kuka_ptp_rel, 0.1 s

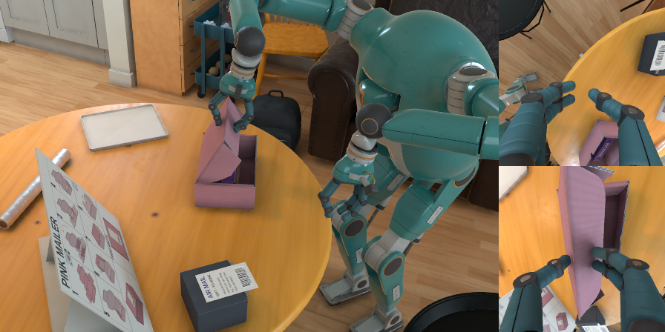R joints 124 52 -84 94 -86 88 98, 554 -96 192, 17 -10 -98, -86 48 -20, 30, tips 0 -24 145, 12 22 146, -12 23 146. L joints 112 93 -83 122 -87 74 45, 472 284 161, 20 -3 -98, 96 -18 21, 19, tips 0 18 145, 12 -17 147, -12 -17 147. Torso joints 400. Base. Camera 1098 989 970, -39 -69 -60, -88 46 4

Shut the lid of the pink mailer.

R: PTP_REL {A1 -0.08, A2 -0.57, A3 -1.06, A4 3.35, A5 -2.83, A6 -0.36, A7 4.29}
R: GRIP(29.4)
L: GRIP(18.5)
